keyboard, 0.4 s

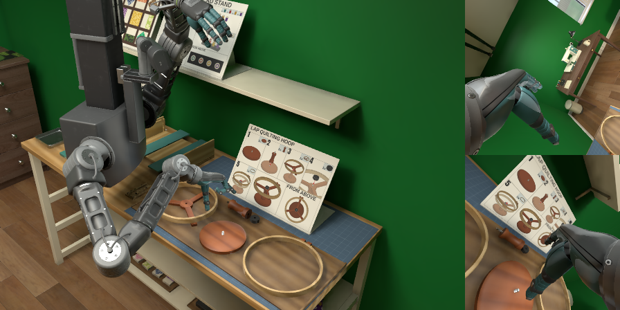R -17 947 1281, 37 92 -15, 79 -23 56, 72, tips 15 -12 123, 16 106 124, 6 44 75, -10 40 66. L -43 365 1225, 55 83 -13, -35 36 86, 96, tips 15 12 123, 21 -106 124, 4 -106 125, -13 -107 122. Base. Camera 1098, 1 51 86, 100 -3 0

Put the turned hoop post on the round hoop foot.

R> a1 x1 B 11 -5 10.0
